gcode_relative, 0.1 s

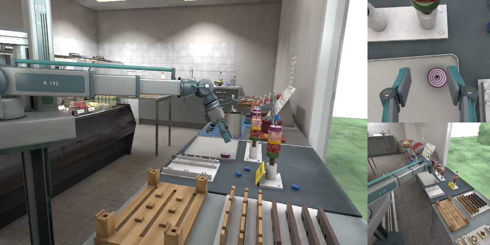R 513 705 905, 43 25 -87, 50 -87 0, 49. Base. Camera 1110 -116 1167, -71 67 -20, 68 73 3

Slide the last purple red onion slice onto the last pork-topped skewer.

G91 G1 X0.4 Y-0.8 Z-1.4
